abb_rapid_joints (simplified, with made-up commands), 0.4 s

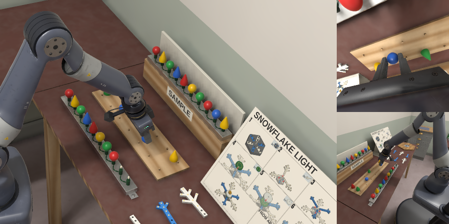R joints -11 36 95 0 30 1, 549 92 874, 32 6 -95, -17 98 0, 28. Torso joints 460. Camera 72 -1093 2113, 31 68 -66, 94 -32 11
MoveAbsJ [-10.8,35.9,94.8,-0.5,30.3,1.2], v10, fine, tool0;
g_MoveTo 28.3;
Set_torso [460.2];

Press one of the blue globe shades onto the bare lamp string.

MoveAbsJ [-4.3,24.3,109.8,-0.7,27.2,2.2], v300, fine, tool0;
g_MoveTo 0.2;
